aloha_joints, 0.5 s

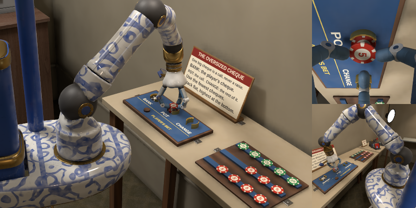R joints -15 42 29 98 -37 56 75, 468 241 34, 6 -20 -98, 98 -19 10, 39, tips 0 -31 133, 23 14 132, -22 13 132. Torso joints 530. Base. Camera -102 -1145 912, 29 82 -50, 95 -30 5
[-0.266, 0.725, 0.509, 1.702, -0.643, 0.974, 1.301, 0.28, 0.000, -0.031, 0.133, 0.023, 0.014, 0.132, -0.022, 0.013, 0.132, 0.530, 0.000, 0.000, 0.000]

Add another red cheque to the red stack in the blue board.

[-0.252, 0.770, 0.520, 1.648, -0.614, 1.021, 1.250, 0.26, 0.000, -0.029, 0.132, 0.022, 0.012, 0.132, -0.022, 0.012, 0.132, 0.530, 0.000, 0.000, 0.000]
